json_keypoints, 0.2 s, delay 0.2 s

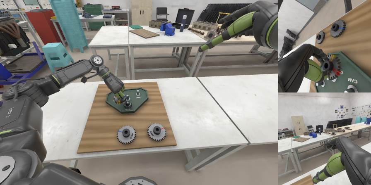R 477 -67 480, 57 58 -58, 82 -41 39, 96, tips 15 -12 123, 21 106 124, 4 106 125, -13 107 122, -28 104 102. L 482 281 116, 27 -18 -95, 54 84 0, 23, tips 15 -26 124, 24 -65 126, 5 -63 125, -10 -42 56, -22 -42 51. Base. Camera 101 28 565, 69 23 -69, 32 -95 0
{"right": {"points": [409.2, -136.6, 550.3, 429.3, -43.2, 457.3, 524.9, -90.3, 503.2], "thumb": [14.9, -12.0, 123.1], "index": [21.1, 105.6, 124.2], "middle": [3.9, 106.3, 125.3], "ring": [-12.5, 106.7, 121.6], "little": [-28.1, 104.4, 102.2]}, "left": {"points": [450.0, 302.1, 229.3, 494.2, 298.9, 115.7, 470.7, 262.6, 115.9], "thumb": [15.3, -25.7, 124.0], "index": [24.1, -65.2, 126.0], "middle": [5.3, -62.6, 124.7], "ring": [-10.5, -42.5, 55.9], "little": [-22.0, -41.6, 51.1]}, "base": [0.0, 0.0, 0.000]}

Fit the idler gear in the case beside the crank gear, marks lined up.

{"right": {"points": [409.4, -137.3, 550.2, 429.5, -43.9, 457.2, 525.2, -91.0, 503.0]}, "left": {"points": [506.1, 274.6, 230.7, 548.6, 274.2, 117.6, 538.3, 247.4, 117.4], "thumb": [17.4, -51.1, 115.1], "index": [21.5, -49.0, 120.1], "middle": [5.3, -51.9, 119.9], "ring": [-10.8, -42.8, 55.5], "little": [-21.6, -41.6, 51.0]}, "base": [-0.1, -0.1, 0.000]}
